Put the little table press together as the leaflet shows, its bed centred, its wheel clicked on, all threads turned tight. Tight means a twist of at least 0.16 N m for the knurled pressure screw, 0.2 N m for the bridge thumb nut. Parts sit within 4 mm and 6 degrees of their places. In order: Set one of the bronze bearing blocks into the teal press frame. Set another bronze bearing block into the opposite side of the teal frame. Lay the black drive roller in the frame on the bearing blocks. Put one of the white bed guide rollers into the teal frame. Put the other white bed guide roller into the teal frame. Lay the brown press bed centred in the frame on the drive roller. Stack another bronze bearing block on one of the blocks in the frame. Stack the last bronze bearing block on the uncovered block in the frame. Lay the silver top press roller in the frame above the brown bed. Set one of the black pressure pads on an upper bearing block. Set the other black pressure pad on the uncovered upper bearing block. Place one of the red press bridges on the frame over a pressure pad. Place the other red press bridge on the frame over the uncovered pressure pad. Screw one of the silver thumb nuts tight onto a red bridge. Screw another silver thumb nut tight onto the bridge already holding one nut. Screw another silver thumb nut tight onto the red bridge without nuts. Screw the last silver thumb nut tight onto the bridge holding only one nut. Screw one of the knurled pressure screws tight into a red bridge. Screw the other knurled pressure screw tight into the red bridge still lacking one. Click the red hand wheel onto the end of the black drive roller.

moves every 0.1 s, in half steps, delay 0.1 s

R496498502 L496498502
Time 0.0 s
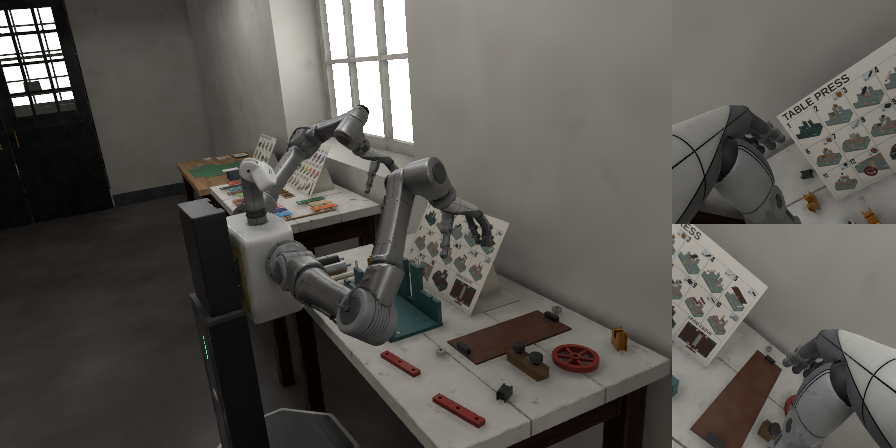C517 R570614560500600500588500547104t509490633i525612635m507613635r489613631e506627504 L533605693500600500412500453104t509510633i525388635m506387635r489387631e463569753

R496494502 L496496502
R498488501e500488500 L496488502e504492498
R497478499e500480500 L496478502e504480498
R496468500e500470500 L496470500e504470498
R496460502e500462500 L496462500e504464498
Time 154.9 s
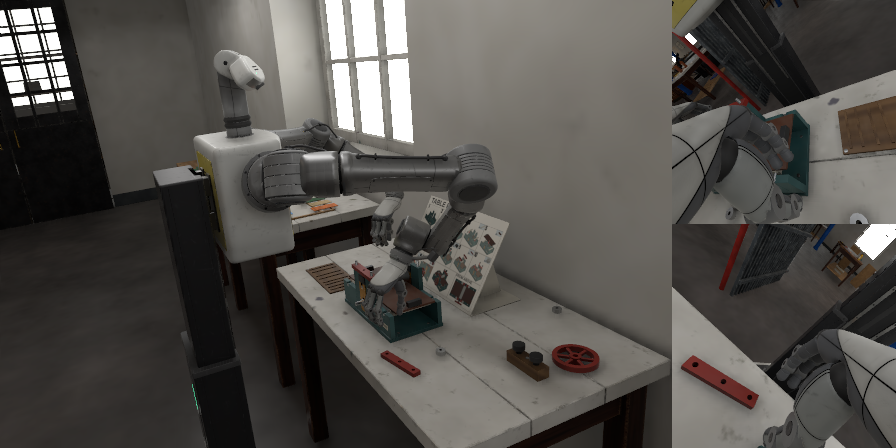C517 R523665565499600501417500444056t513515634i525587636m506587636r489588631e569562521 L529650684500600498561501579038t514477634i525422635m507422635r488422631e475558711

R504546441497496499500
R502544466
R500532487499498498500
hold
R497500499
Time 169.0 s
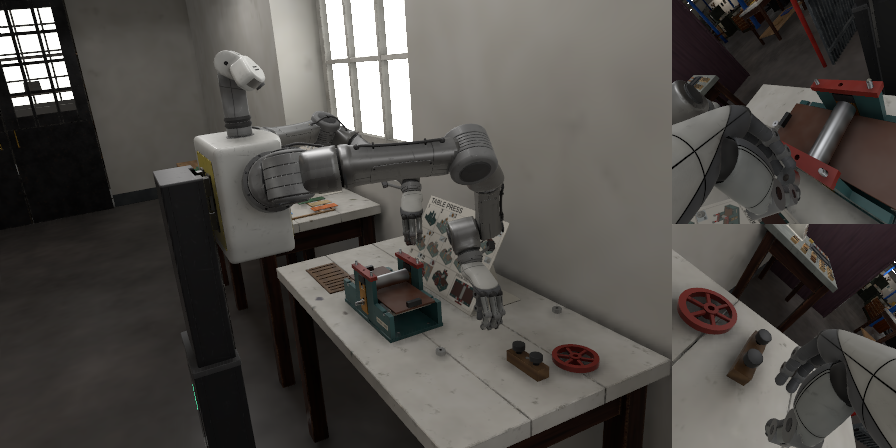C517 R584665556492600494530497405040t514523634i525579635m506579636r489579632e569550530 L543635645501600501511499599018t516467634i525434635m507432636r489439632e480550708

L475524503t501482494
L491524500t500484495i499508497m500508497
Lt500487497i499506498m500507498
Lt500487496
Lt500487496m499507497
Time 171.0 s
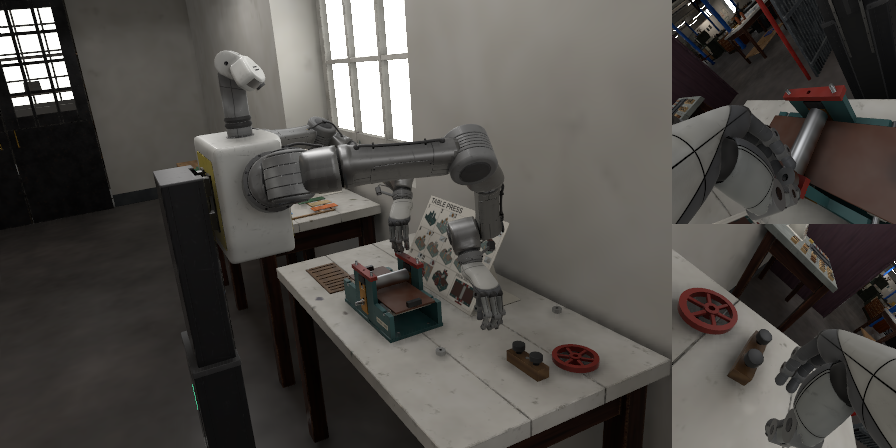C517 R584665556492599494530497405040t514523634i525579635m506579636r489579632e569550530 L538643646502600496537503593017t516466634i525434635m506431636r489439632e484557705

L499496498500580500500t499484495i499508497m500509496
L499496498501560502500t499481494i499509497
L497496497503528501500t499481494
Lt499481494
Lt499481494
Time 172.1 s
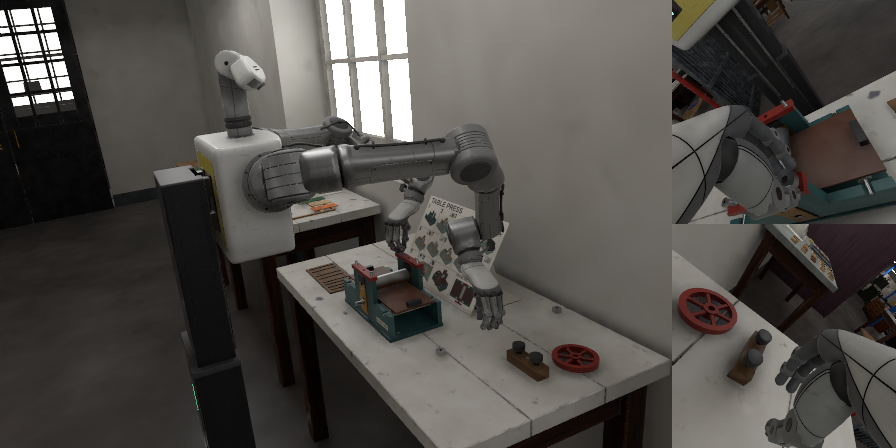C517 R584665556492600494530497405040t514523634i525579635m506579636r489579632e569550530 L538642648500600497578502562020t516468634i525434635m506428637r488438632e492555699

L470500507t500502500i500498500r501504498
L488506468t499505500i500495500m500496500r501503498
L511504453t499504500i500494500r501495499
L529498449t500502500m500497499r500490500
L536496448i500497500e543504456
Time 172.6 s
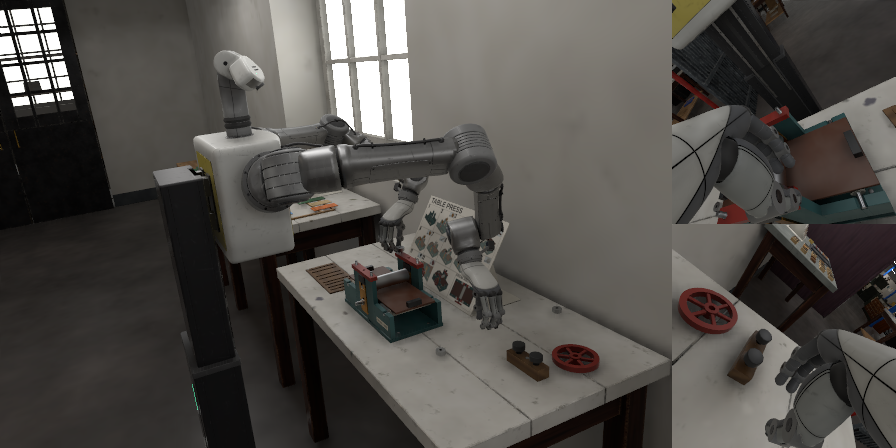C517 R584665557492599494530497405040t514523634i525579635m506579636r489579632e569550530 L536643646500600500578500563031t514475635i525429635m506427636r489432631e494556696

L535496466e535506462
L536496506t501496499
L518498538t500499500
L484498551
L461500558
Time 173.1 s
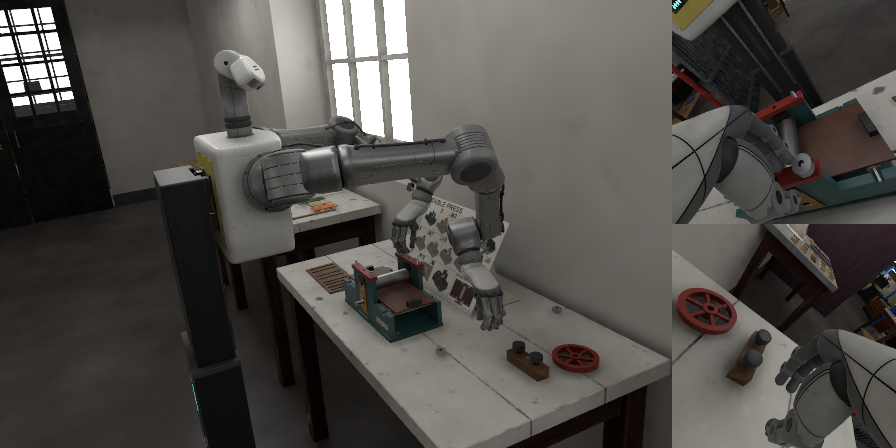C517 R584665556492600495530497405040t514523634i525579635m506579636r489579632e569550530 L542642646499600500578501563033t515472634i524420636m506426635r488426631e497556694

L453500561i501507499
L456502538i500504500m501507499
L463502491i500501500
L482504457m500501500
L511498447i500499500
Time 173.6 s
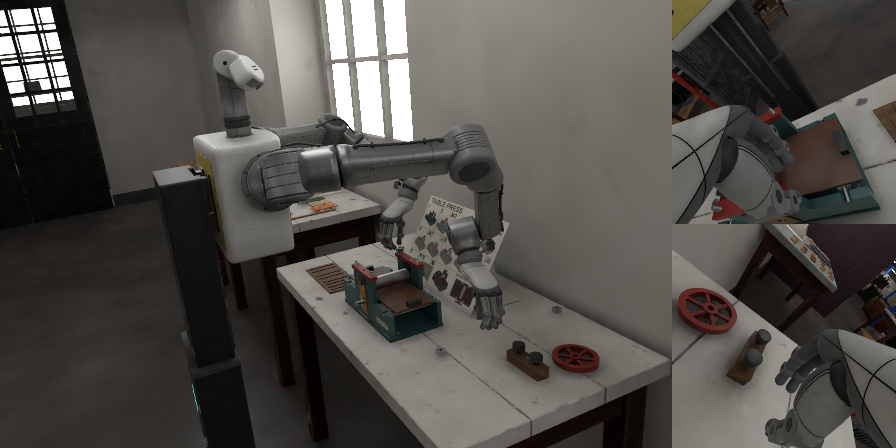C517 R584665557492600494530497405040t514523634i525579635m506579636r489579632e569550530 L533642651500600499578500563029t515472634i525427635m506427635r488426631e491554700

L528498447
L534498449
L535498466t501494499
L536496506t501495499
L518498538t500499500
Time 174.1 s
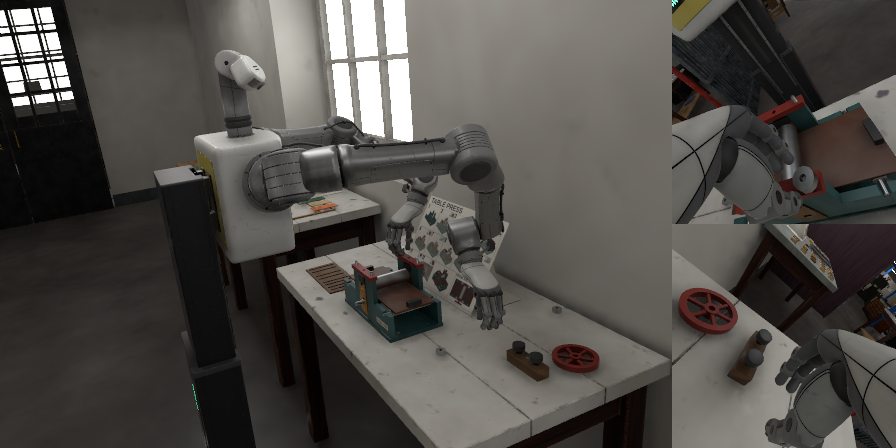C517 R584665556492600494530497405040t514523634i525579635m506579636r489579632e569550530 L542642640499600500578501563030t515472634i525426635m506427635r488426631e499557692

L485500553
L461500558i500502500
L453500559i500508499
L455500536
L465502492i500501500m501505499e494494507
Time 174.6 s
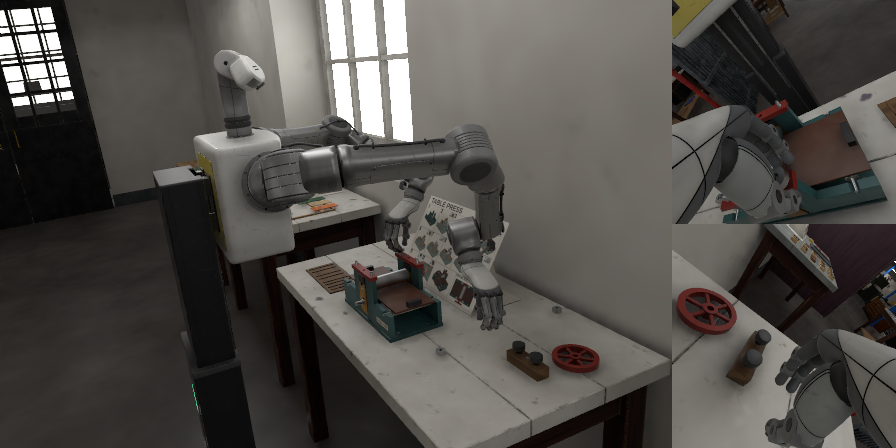C517 R584665556492600494530497405040t514523634i525579635m506579636r489579632e569550530 L536642653500600499578500563030t515472634i525427635m506425636r488423632e490555700

L485502458m500501500r501502500
L510498445i500499500
L528496445
L535498451
L534498469t501494499
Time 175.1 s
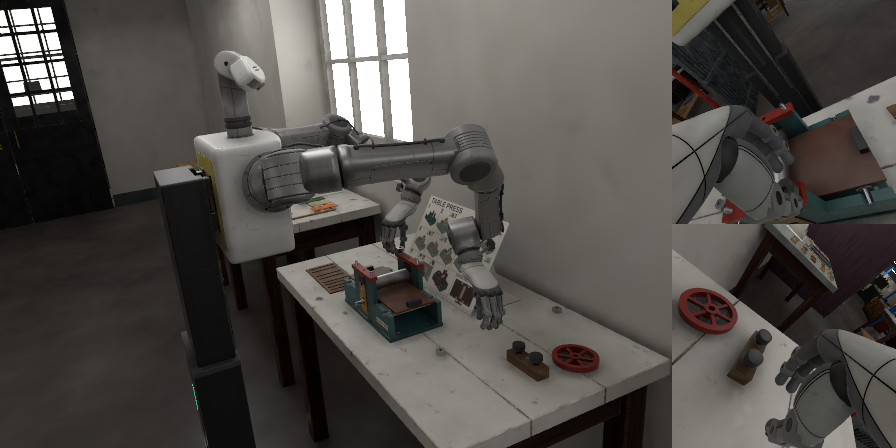C517 R584665557492600494530497405040t514523634i525579635m506579636r489579632e569550530 L538642643500600500578500563035t514478635i525426635m506427635r489426631e497556694

L536498507t501495499
L518498538t500499500
L484498551
L461500558
L453500559i500508499
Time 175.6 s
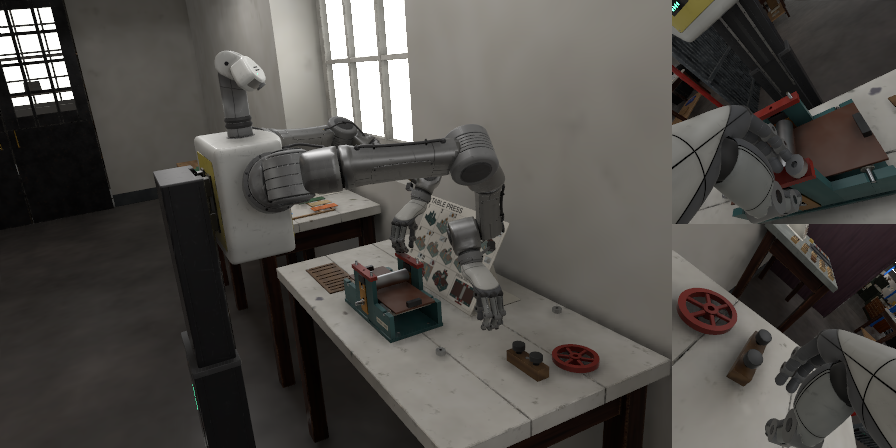C517 R584665556492600495530497405040t514523634i525579635m506579636r489579632e569550530 L541642647500600499578501563034t515472634i525420636m506423636r489426631e494556696

L456500538
L465502492i500501500m501505498
L484504457m500501499
L510498445
L528496447i500499500
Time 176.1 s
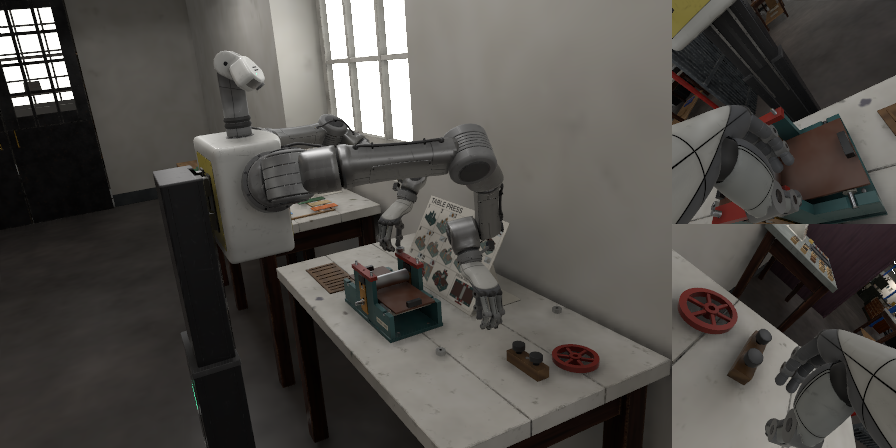C517 R584665557492599494530497405040t514523634i525579635m506579636r489579632e569550530 L534643648500600500578500563029t515472634i525427635m506427635r489426631e492555698

L535498451
L534498469t501494499
L534498506e525504473
L518498538e503502497
Re501502506 L486498551e482498519
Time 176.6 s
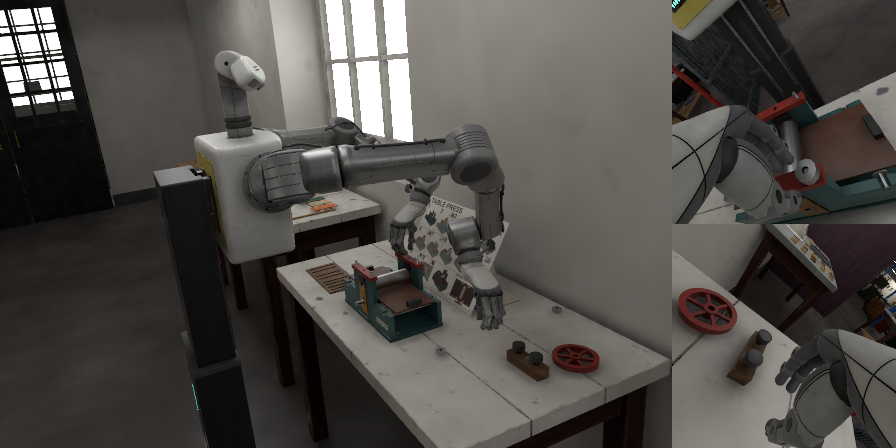C517 R584665556492600494530497405040t514523634i525579635m506579636r489579632e569550530 L544642642499600500578501563029t515472634i525426635m506427635r489426631e498557692

L461500558
L453500561i501508499
L456502538
L464502493i500501500m501506499
L482504457t500501500m500501500
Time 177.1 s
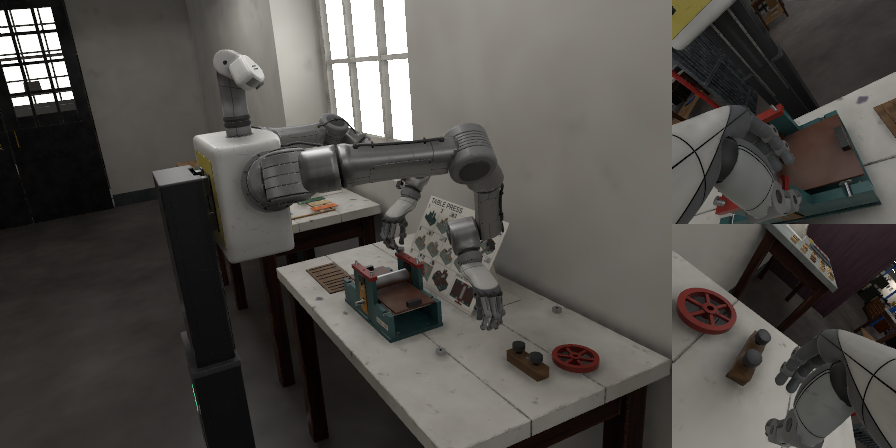C517 R584664556492600494530497405040t514523634i525579635m506579636r489579632e569550531 L535642653500600499578500563029t515472634i525427635m506426635r489426631e490554700

L510500445
L528498445m500499500
L534496449t500499500
L536496468
L536498507t501495499
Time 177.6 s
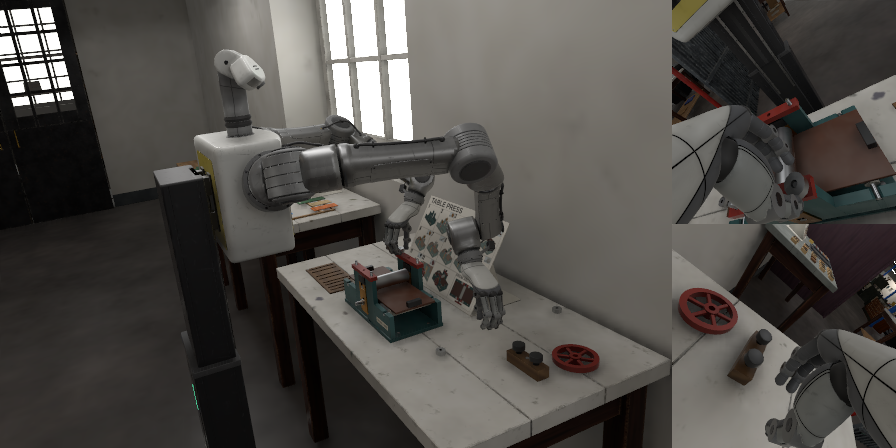C517 R584665557492600494530497405040t514523634i525579635m506579636r489579632e569550531 L540643640499600500578501563031t514474634i525427635m507427635r489426631e498556692

L518498538t500499500
L484500551
L461500558
L452500562i500508499
L456500538
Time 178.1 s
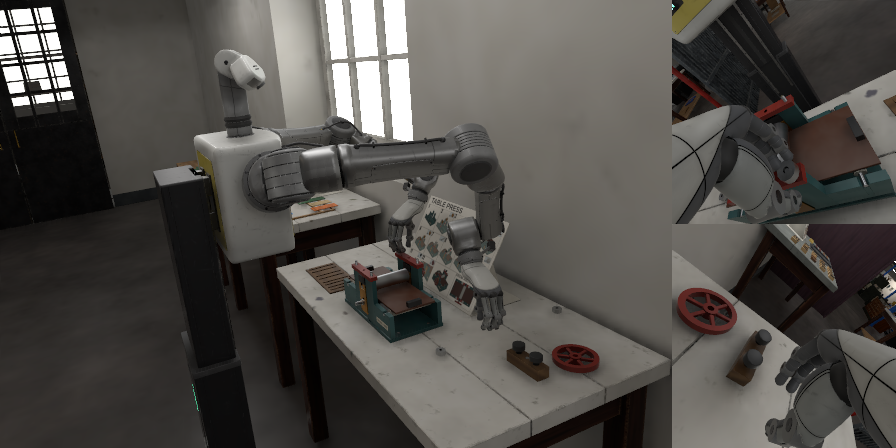C517 R584665556492600495530497405040t514523634i525579635m506579636r489579632e569550530 L539643650500600499578501563033t515472634i525425636m506420636r489426632e492555698

L465502492i500501500m500505499
L484502457i500499500m500501500
L510498445
L524496460
L526498490
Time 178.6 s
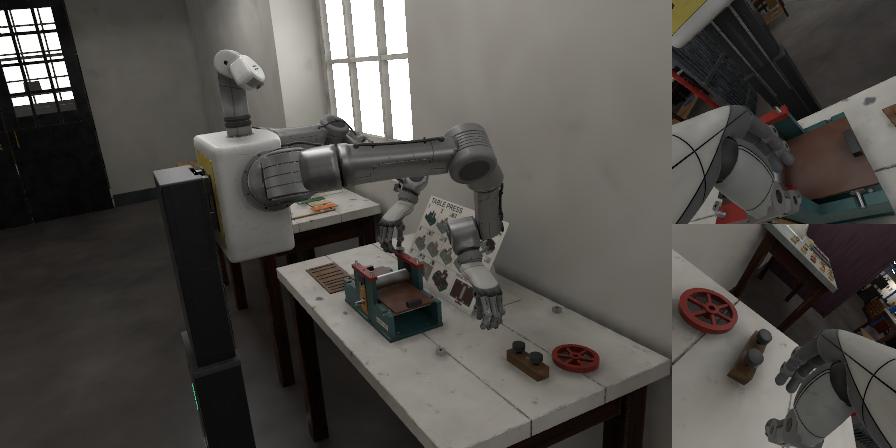C517 R584665557492600494530497405040t514523634i525579635m506579636r489579632e569550531 L535643646500600500578500563033t514476635i525427635m507427635r489426631e494556697

L517498503t501495499
L504498505
Lt500499500
hold
hold
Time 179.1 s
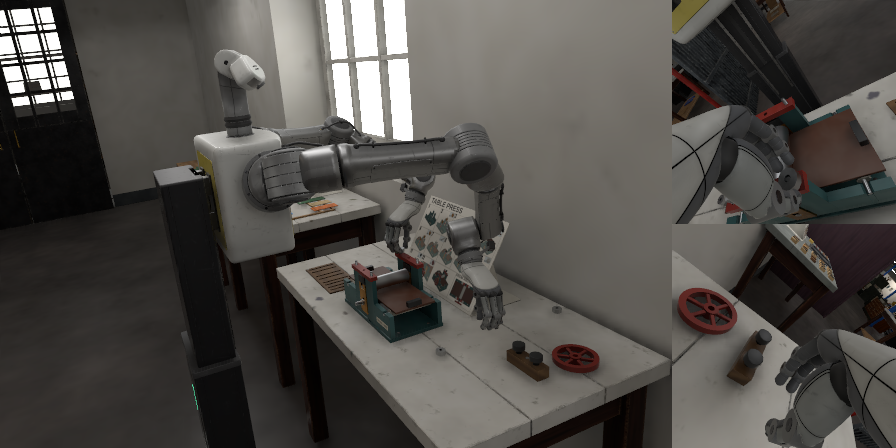C517 R584665556492600494530497405040t514523634i525579635m506579636r489579632e569550531 L539643646500600500578500563029t515472634i525426635m507427635r489426631e495556696

L484498536
L472498564e471490529
L467498529
L473500475
L499500450
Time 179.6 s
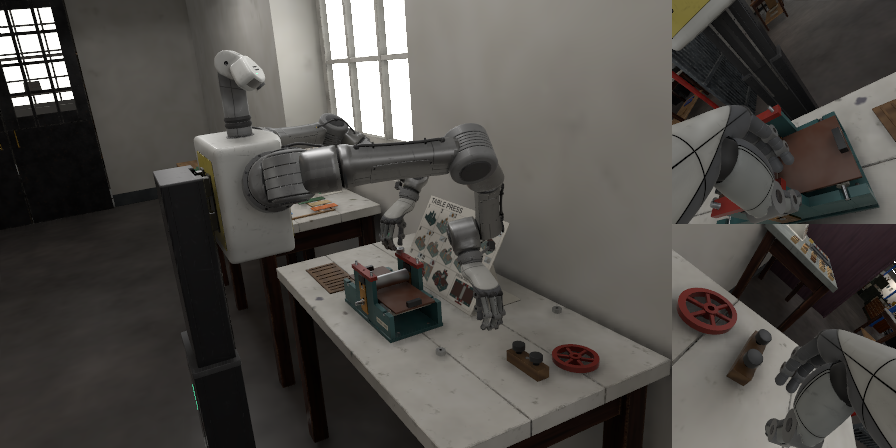C517 R584664556492600494530497405040t514523634i525579635m506579636r489579632e569550530 L534643652500600500578500563029t515472634i525426635m507427635r489426632e490554700

L523498445
L534498449
L535498453
L535498486t501493499
L531496523t500497499
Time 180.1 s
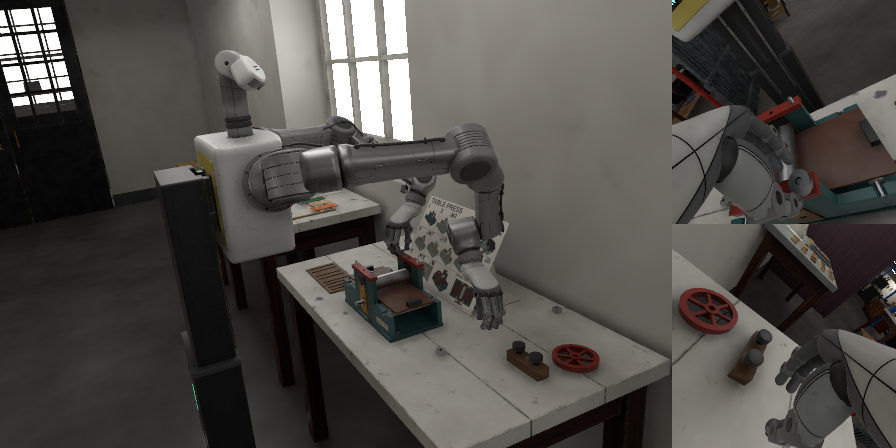C517 R584665556492600494530497405040t514523634i525579635m506579636r489579632e569550531 L541643640499600500578501563030t515473635i525426635m507427635r489426632e498557692

L501498546t500499500
L472500555t500501500
L455500560
L453500555i500507499
L460502514m500508498
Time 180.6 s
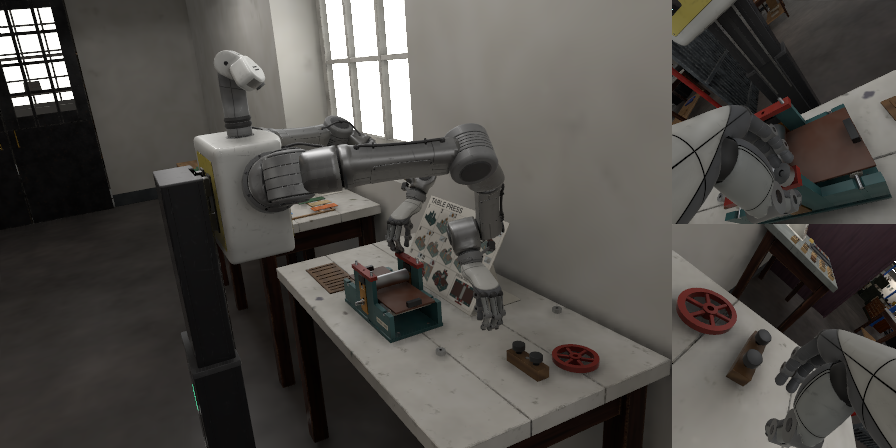C517 R584665556492600495530497405040t514523634i525579635m506579636r489579632e569550530 L538643652500600499578501563032t515472634i525426635m506422636r489424632e491555699

L471504471i500501500m500502500
L498500448i500499500
L521498446m500499500
L531498448
L535498453
